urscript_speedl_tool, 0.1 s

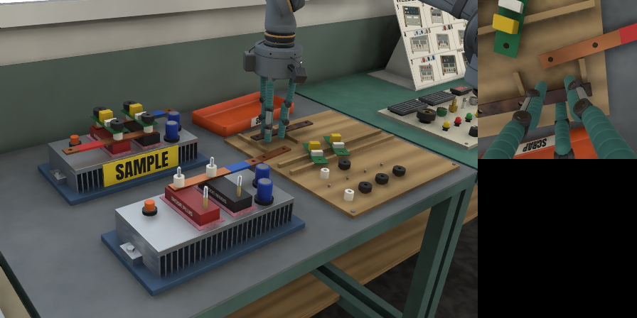R 99 459 1050, 0 100 -1, -36 -1 -93, 30. Camera 494, 3 45 89, 100 -6 0

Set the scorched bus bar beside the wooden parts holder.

speedl(in_tool([-0.004, 0.003, 0.022, 0.00, 0.00, 0.00]), a=5)
rq_move(205)
